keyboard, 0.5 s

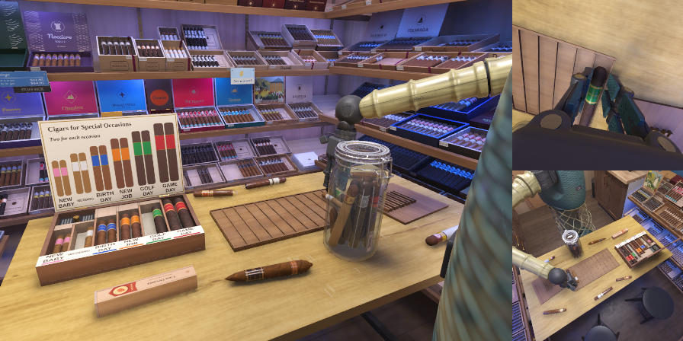R 255 390 913, -11 99 -5, 91 12 40, 27. Base. Camera 1189, 0 36 93, 100 -1 0

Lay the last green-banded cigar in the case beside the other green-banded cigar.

> a2 f13 s1
